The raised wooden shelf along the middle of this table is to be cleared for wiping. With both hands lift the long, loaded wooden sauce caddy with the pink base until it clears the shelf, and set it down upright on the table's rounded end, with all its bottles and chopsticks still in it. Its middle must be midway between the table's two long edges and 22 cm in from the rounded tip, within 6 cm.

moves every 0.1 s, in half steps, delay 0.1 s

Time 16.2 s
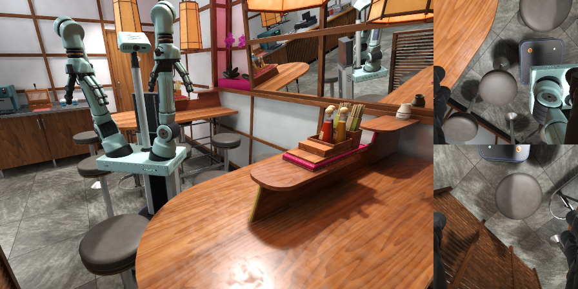C520 R353533498500600500597500477152t500408677i515590678m485590678e317502569 L447522500500600500403500522152t500592677i515409678m485409678e427495575

hold
R500494500 L500494500
R500482500e500482500 L500482500e500482500
R500468500e498464501 L500468500e498464501
R498452501e500456500 L500452500e502456499
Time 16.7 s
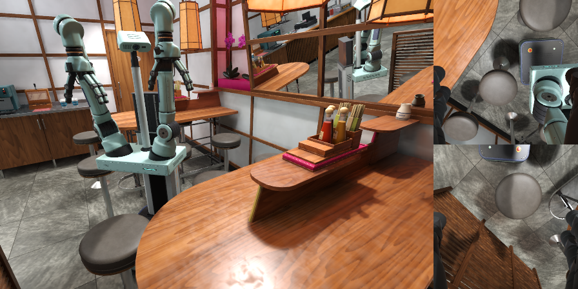C520 R353529498500600500597500477152t500408677i515590678m485590678e317499569 L447518500500600500403500522152t500592677i515409678m485409678e427492575

R498446501e505460497 L498446501e504458495
R500450500e505460497 L500450500e505458497
R502458499e502458499 L500458500e502458499
R500458500e500458500 L500458500e500458500
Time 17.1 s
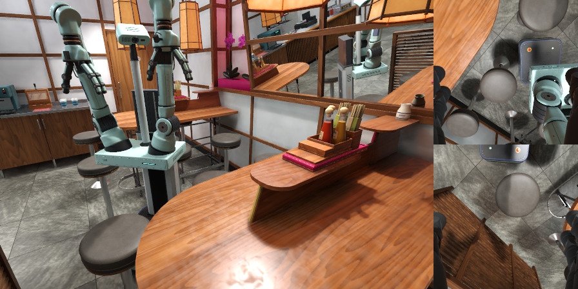C520 R353519498500600500597500477152t500408677i515590678m485590678e317490569 L447507500500600500403500522152t500592677i515409678m485409678e427483575

R500458500e500458500 L500458500e500458500
R500460500e500458500 L500460500e500458500
R500468500e495456503 L500468500e496458505
R500482500e492466506 L500482500e493468507
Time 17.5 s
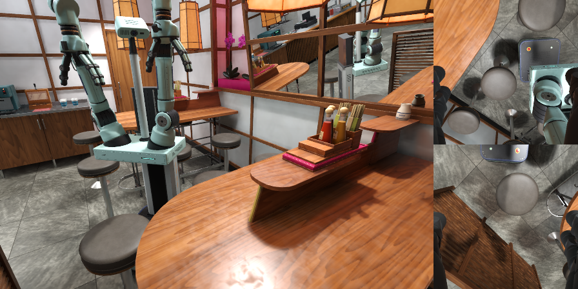C520 R353511498500600500597500477152t500408677i515590678m485590678e317481569 L447499500500600500403500522152t500592677i515409678m485409678e427474575

hold
hold
hold
R500498500 L500498500
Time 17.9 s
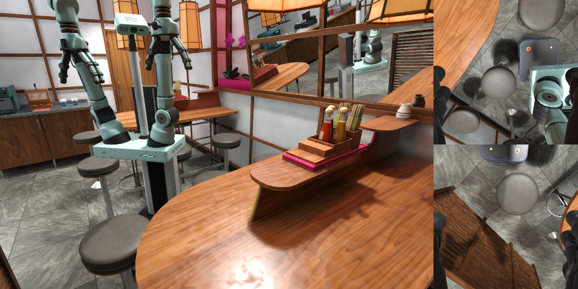C520 R353510498500600500597500477152t500408677i515590678m485590678e316479569 L447499500500600500403500522152t500592677i515409678m485409678e426472575

hold
Le510500503
Le521500505
Le529502506
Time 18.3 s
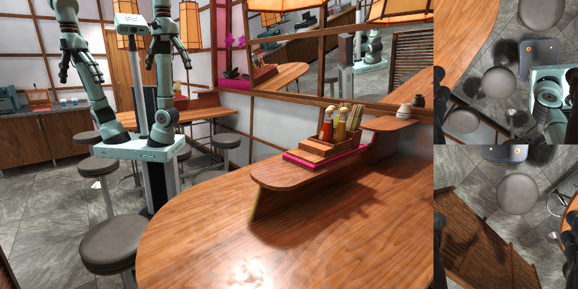C520 R353510498500600500597500477152t500408677i515590678m485590678e316479569 L447498500500600500403500522152t500592677i515409678m485409678e428472576

Le531502505
Le528504505
Le527504503
Le527504503
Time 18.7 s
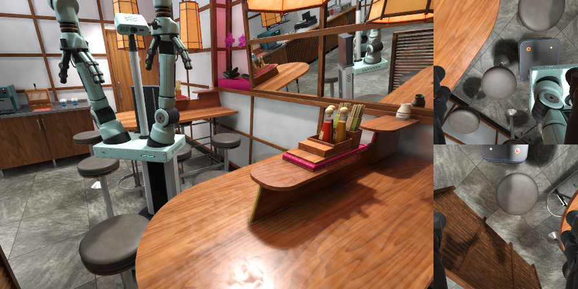C520 R353510498500600500597500477152t500408677i515590678m485590678e316479569 L447498500500600500403500522152t500592677i515409678m485409678e434473577

Le526504501
Le523504501
Le522504499
Le520504500
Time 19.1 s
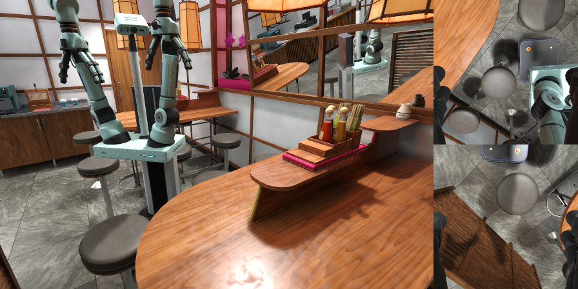C520 R353510498500600500597500477152t500408677i515590678m485590678e317479569 L447498500500600500403500522152t500592677i515409678m485409678e439473577

Le519504499
Le519504499
hold
Le514502500
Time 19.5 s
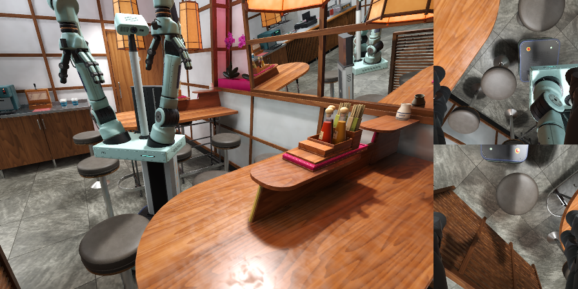C520 R353510498500600500597500477152t500408677i515590678m485590678e317479569 L447498500500600500403500522152t500592677i515409678m485409678e443474577

hold
Le516504498
hold
Le515504497
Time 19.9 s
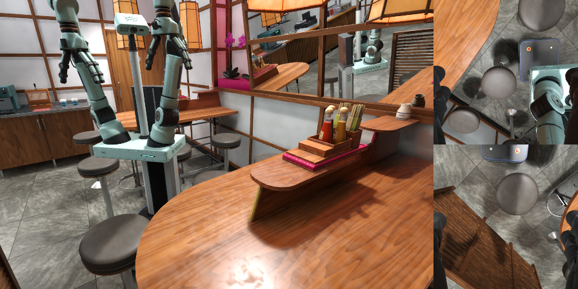C520 R353510498500600500597500477152t500408677i515590678m485590678e316479569 L447498500500600500403500522152t500592677i515409678m485409678e446475577

hold
Le513504498
hold
hold
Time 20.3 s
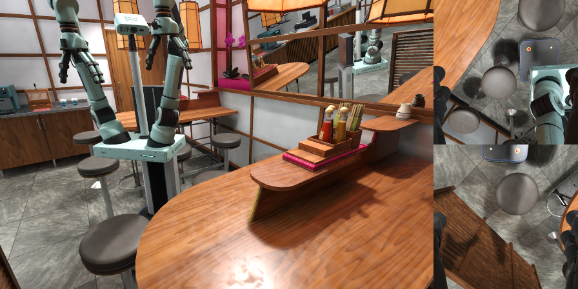C520 R353510498500600500597500477152t500408677i515590678m485590678e316479569 L447498500500600500403500522152t500592677i515409678m485409678e448475576

Le510504497
hold
hold
Le509502499
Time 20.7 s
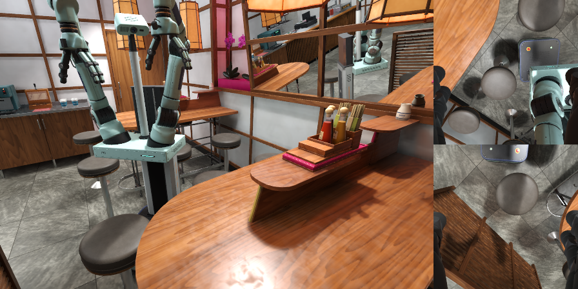C520 R353510498500600500597500477152t500408677i515590678m485590678e317479569 L448498500500600500403500522152t500592677i515409678m485409678e450476576

hold
hold
Le509504499
hold
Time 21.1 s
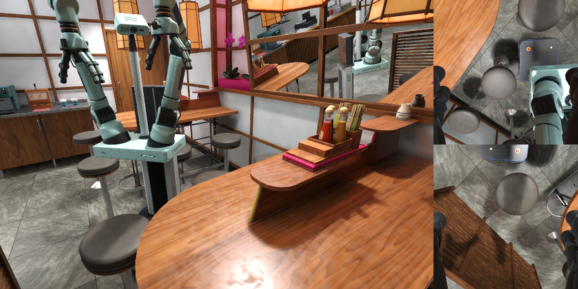C520 R353510498500600500597500477152t500408677i515590678m485590678e317479569 L447498500500600500402500522152t500592677i515409678m485409678e451476576

hold
L517508496503504498500e509504491
L536518489507508495500
L558532481509512491500
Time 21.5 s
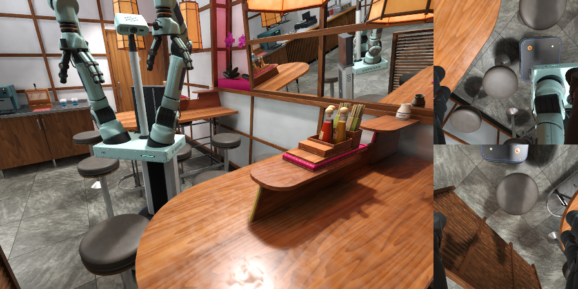C520 R353510498500600500597500477152t500408677i515590678m485590678e317479569 L451500500501600502403501525152t500592677i515409678m485409678e453477574

L576540475512514489500
L586544473513518488500
L592548471514518485500
L597550470514518485500
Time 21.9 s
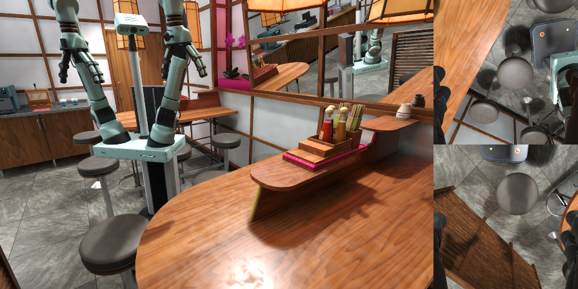C520 R353510498500600500597500477152t500408677i515590678m485590678e317479569 L469509494511599511407506537152t500592677i515409678m485409678e454478567

L597550470514520485500
L597548470514520485500
L595548471514520485500
L595548471514520485500
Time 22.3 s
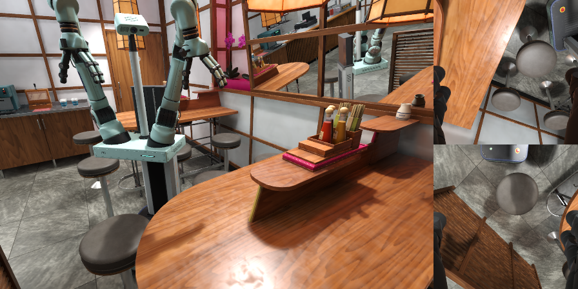C520 R353510498500600500597500477152t500408677i515590678m485590678e317479569 L490520488522596519414510551152t500592677i515409678m485409678e457481557

L595550471514520485500
L596550469513520484500
L596550469513520484500
L595548471514520485500
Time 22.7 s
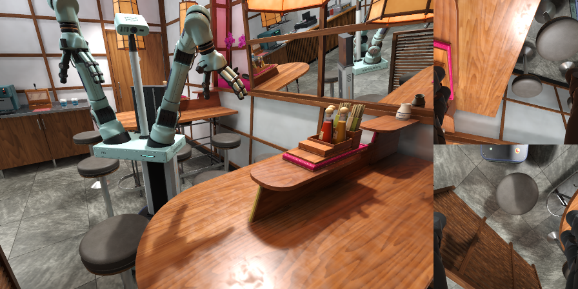C520 R353510498500600500597500477152t500408677i515590678m485590678e317479569 L511531482535590525424512564152t500592677i515409678m485409678e460486548

L595548471514520485500
L596548469513520484500
L596550469511520485500
L597548470512520486500
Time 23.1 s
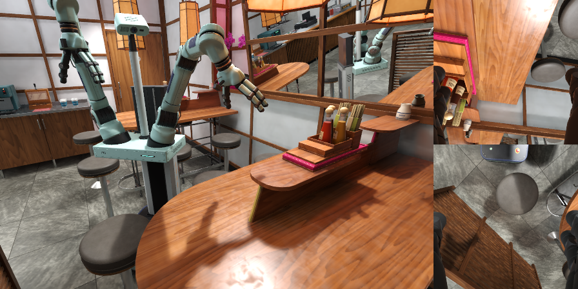C520 R353510498500600500597500477152t500408677i515590678m485590678e317479569 L531541476547583529435511575152t500592677i515409678m485409678e464493538

L597548470514520485500
L597548470513520484500
L596548469511520485500
L597546470512520486500e534550466
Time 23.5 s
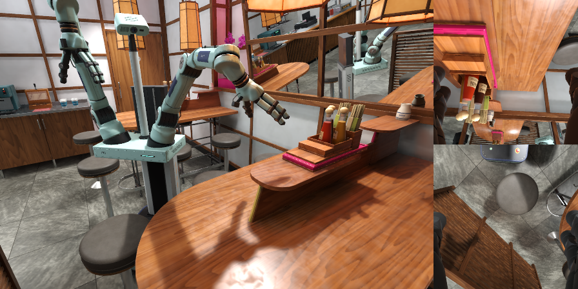C520 R353510498500600500597500477152t500408677i515590678m485590678e317479569 L552551470559575530447508584152t500592677i515409678m485409678e470502528

L598546469512520486500e537556466
L598548469513520484500e536560467
L596546469511520485500
L590540471511520487500
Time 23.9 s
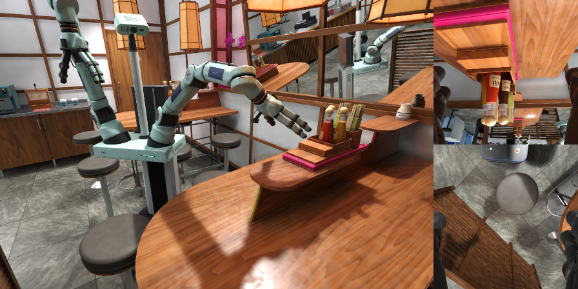C520 R353510498500600500597500477152t500408677i515590678m485590678e316479569 L573561464570566528460503591152t500592677i515409678m485409678e478516520

L580534475509516489500
L560526481507512490500
L541518485504510492500
L520506490
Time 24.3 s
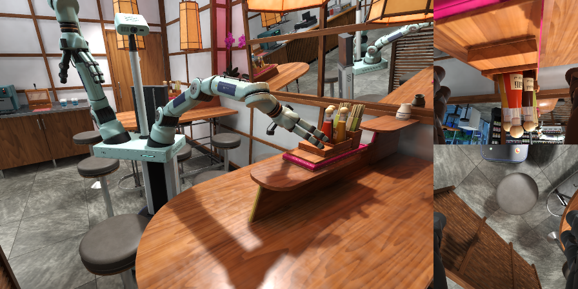C520 R353510497500600500597500477152t500408677i515590678m485590678e316479569 L587567460576560526468500595152t500592677i515409678m485409678e482528514

hold
hold
hold
hold
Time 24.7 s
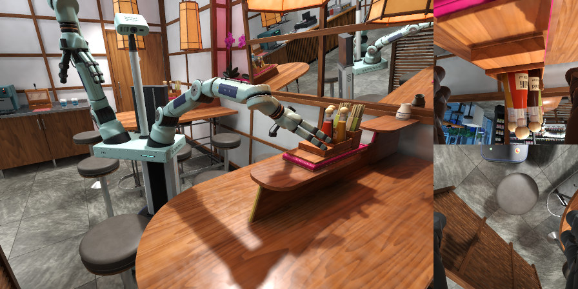C520 R353510498500600500597500477152t500408677i515590678m485590678e316479569 L588567459577559525469500595152t500592677i515409678m485409678e483528514

L505506504
L513514508
L522526514
L529532516
L536536519
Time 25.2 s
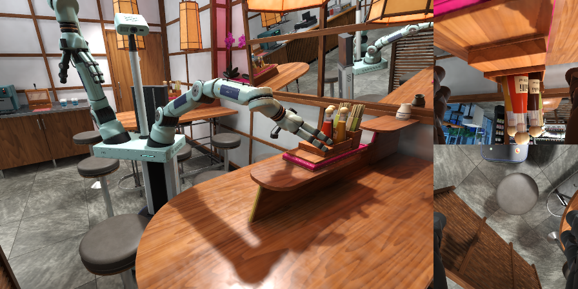C520 R353510498500600500597500477152t500408677i515590678m485590678e316479569 L591571461577559525469500595152t500592677i515409678m485409678e485530515

L537538520
L536538519
L532532517t500498500i500502500m500502500
L522524514t500499500i500501500m500501500
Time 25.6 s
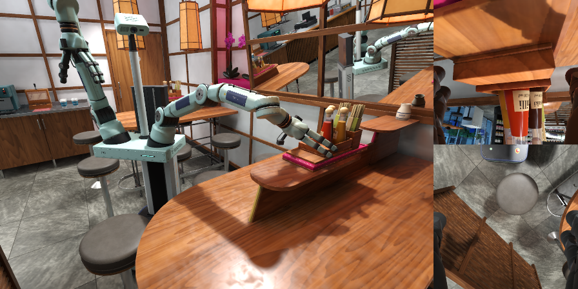C520 R353510498500600500597500477152t500408677i515590678m485590678e316479569 L599579465577559525469500595152t500592677i515409678m485409678e489535517

L514516510t500492503i500506502m500506502
L507508503t500499500i500501500m500501500
L503502500t500496501i500503501m500503501
Lt500488503i500510503m500510503
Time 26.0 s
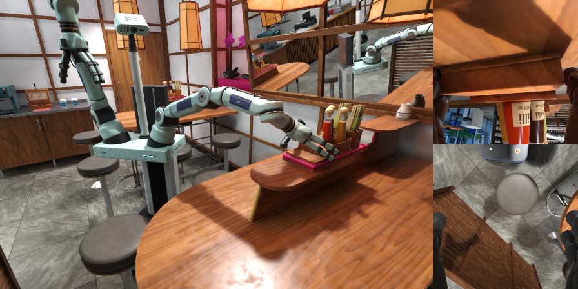C520 R353510498500600500597500477152t500408677i515590678m485590678e316479569 L602582467577559525469500595152t500587678i515413679m485413679e490537517

Lt500483505i500514504m500513504
Lt500478505i500519505m500518504
Lt500477503i500522505m500518503
Li500523505
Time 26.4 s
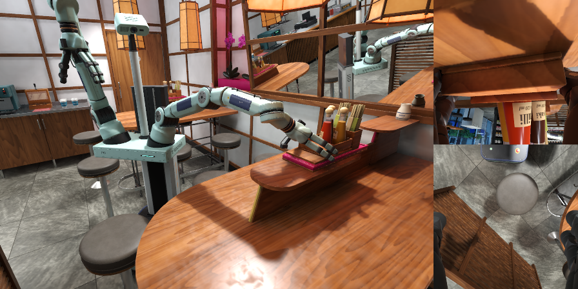C520 R353510498500600500597500477152t500408677i515590678m485590678e316479569 L601582467577559525469500595130t500575682i515417680m485428683e490537516

Lt500478501i500526504m500511501
Lt500477501i500527504m500512501
L500500503t500475500i500527503m500513500
Li500526503m500512500
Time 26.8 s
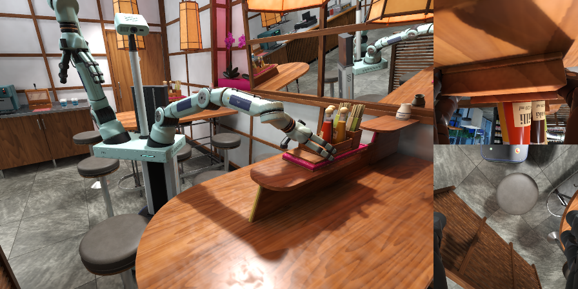C520 R353510498500600500597500477152t500408677i515590678m485590678e317479569 L602582467577559525469500595128t500575680i515418680m485430682e490537517

hold
R501502502
R514508500496496498500 L492498499500504500500
R532518497492490496500 L480498497500508500500
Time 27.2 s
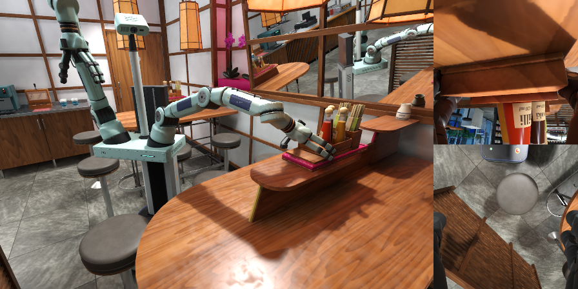C520 R353510498500600500597500478152t500408677i515590678m485590678e316479570 L602582467577559525469500595127t500575679i515419679m485431681e490535518

R551532496487486495500 L468498493500512500500
R567542494484482492500 L456498490500516500500
R579548493480478490500 L444498483500522500500e483424542
R586552493477476489500 L436498482500526500500
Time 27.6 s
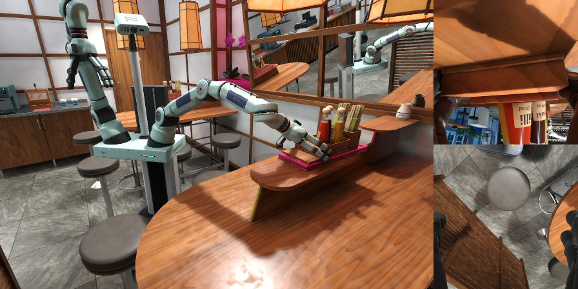C520 R366518496505599491599494489152t500408677i515590678m485590678e315477573 L596582467579558519477500597127t500575679i515419679m485431681e487522524

R591554494477476489500 L431498483500528503500
R592554491477476489500 L431498486500528503500
R591556489476474487500 L431498483500530500500t500472502i500527503m500513501
R592556491478474486500 L434498486500530500500t500469500i500529503m500514500
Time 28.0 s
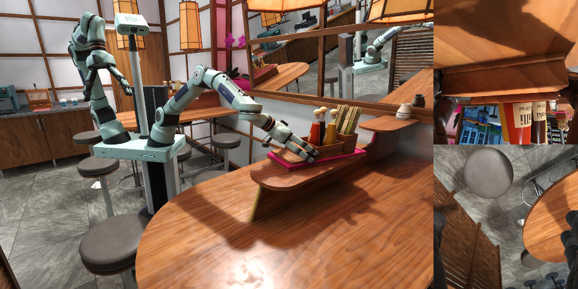C520 R385529494514596477599488508152t500408677i515590678m485590678e316477575 L583582463581559505494500600127t500575679i515420679m485432681e482509532

R590556492478474486500 L435498488501530502500
R590556492476474487500 L435496488501530502500
R589554491476474487500 L435496488500530500500
R589554491477474489500 L435496488500530500500
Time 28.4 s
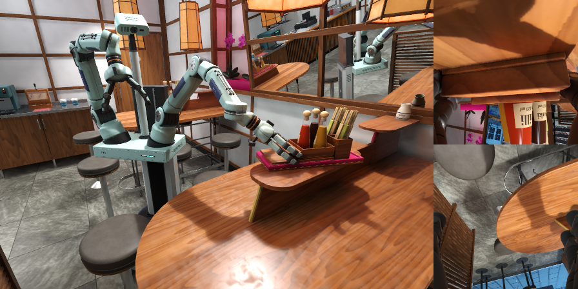C520 R405541492527590467594483529152t500408677i515590678m485590678e319478573 L569582460580559488514500599127t500576678i515421679m485433681e477499540

R588556489477476489500 L437496488501530502500
R591558489476476487500 L442496487501530502500
R591558489478474486500 L443496489500530500500
R589556491479474488500 L443496489500530500500
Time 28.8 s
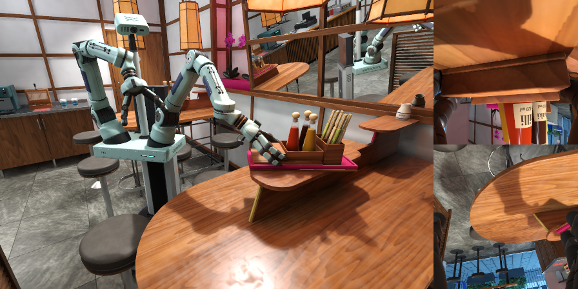C520 R424553489540582459586482548152t500408677i515590678m485590678e326480568 L557582457576559473534500594127t500576678i515421678m485433681e473493546

R588554489477476489500 L442496487500530500500t500468501i500527503
R590554488477476489500 L442496487500530500500
R591554487480478490500 L445496488500530500500
R592554484481480491500 L445496488500528500500
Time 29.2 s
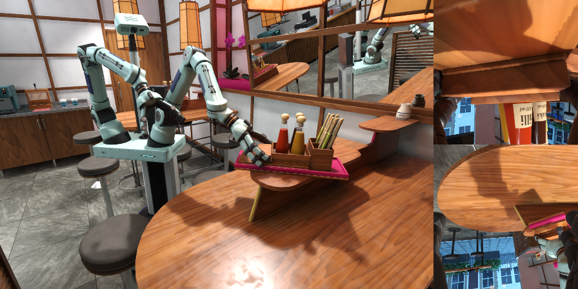C520 R444564486553573456575485564152t500408677i515590678m485590678e337486561 L545582454569559458552500585127t500576678i515421678m485433681e470489552

R592552484483480490500 L447496488500528500500
R593550483483482490500 L453496489500526500500
R591550479484484492500 L459496490500524500500
R594550480485484493500 L466496490500520500500
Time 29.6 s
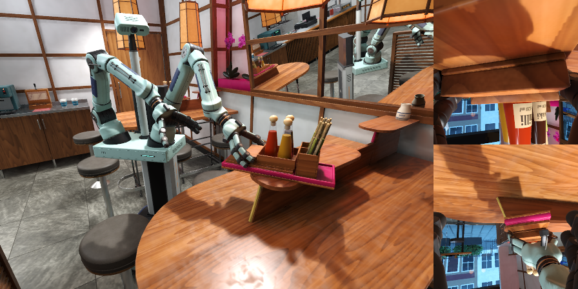C520 R464575483563564456565489575152t500408677i515590678m485590678e352496555 L534582452560559446567500574127t500576678i515421678m485433681e468487555

R593548475488488494500 L477496495500514500500
R592544474489490495500 L482496496500510500500
R585538474492492496500 L489496498500508500500
R574532477495494496500
